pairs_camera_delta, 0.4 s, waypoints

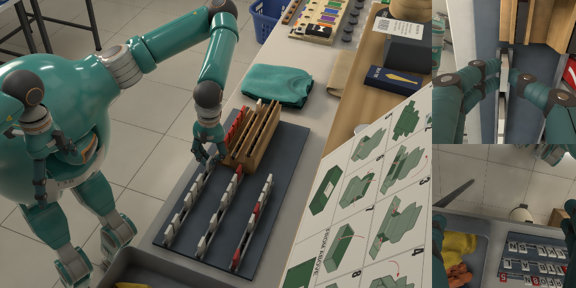R -349 67 949, 0 71 71, 14 -70 70, 126, tips 0 -75 146, 12 74 147, -12 74 147. L -18 45 1247, 1 72 70, 92 26 -28, 3, tips 0 11 145, 12 -9 147, -12 -10 146. Camera 963, 0 -71 -70

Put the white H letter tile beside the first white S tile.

R: position x=+0 y=+0 z=+0 rotation rx=-0.5 ry=+0.0 rz=+0.1 | L: position x=+1 y=-31 z=-30 grip=-3 thumb thumb_x=+0 thumb_y=-15 thumb_z=-8 index index_x=+0 index_y=+12 index_z=-6 middle middle_x=+0 middle_y=+11 middle_z=-5
